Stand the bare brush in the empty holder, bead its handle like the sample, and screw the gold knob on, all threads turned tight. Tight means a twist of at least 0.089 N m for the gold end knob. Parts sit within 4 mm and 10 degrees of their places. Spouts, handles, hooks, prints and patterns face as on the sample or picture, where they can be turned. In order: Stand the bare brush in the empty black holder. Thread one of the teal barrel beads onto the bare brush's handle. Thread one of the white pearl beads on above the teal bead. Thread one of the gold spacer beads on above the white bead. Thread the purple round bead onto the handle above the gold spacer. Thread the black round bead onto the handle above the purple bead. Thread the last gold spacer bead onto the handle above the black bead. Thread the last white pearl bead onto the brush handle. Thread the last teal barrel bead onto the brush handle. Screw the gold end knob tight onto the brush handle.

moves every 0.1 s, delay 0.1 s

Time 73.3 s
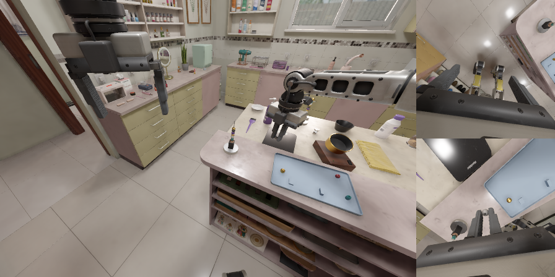C539 R565585357500600500557499418014e602520294 L463535313500600500599500511110e404492274

R457476514500512501500
R457477514500512500500
R457479514501511500500
R458481514501511500500
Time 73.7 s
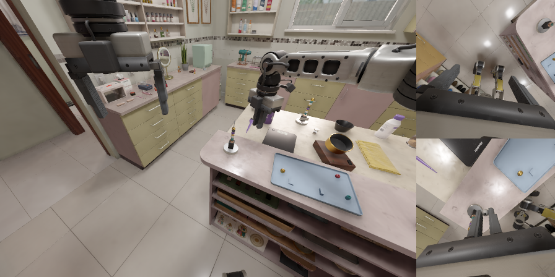C539 R546575363500600500541500409014e588514302 L463535313500600500599500511110e404492274

R463486512500510500500
R469493510500507500500
R476498508500505500500
R482500507500504500500
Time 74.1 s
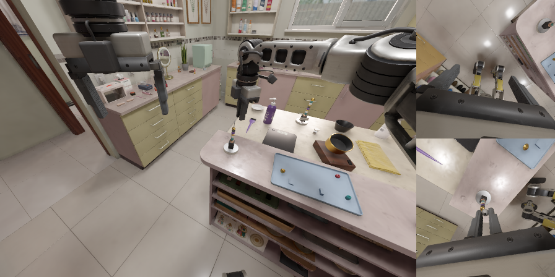C539 R531570368500600500529500404014e572513308 L464535313500600500599500511110e404492274

R490500504
hold
R500500500
hold
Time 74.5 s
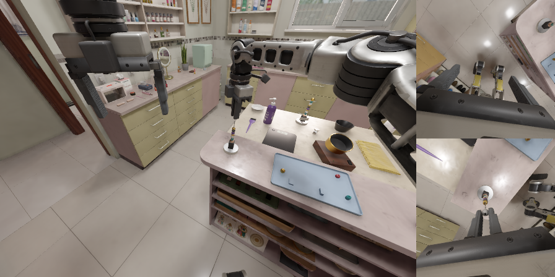C539 R527570369500600500526500403014e566514309 L464535313500600500599500511110e404492274

hold
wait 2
R500506500
R500511500
R500512500
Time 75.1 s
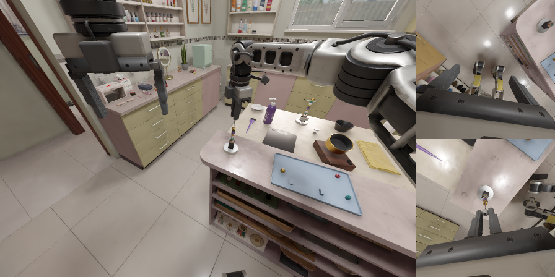C539 R527571369500600500526499403014e566514309 L463535313500600500599500511110e404492274

R500510500
R500512500
R501515500
R501516500
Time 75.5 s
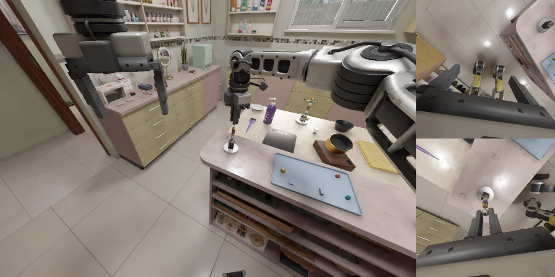C539 R527577369500600499526499403014e567516310 L463535313500600500599500511110e404492274

R500515500
R500510500
hold
hold
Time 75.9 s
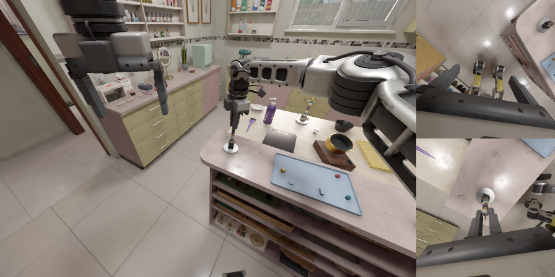C539 R527582369500600500526500403014e567519310 L463535313500600500599500511110e404492274

R500500500500500500510
hold
R501499501
R509498502
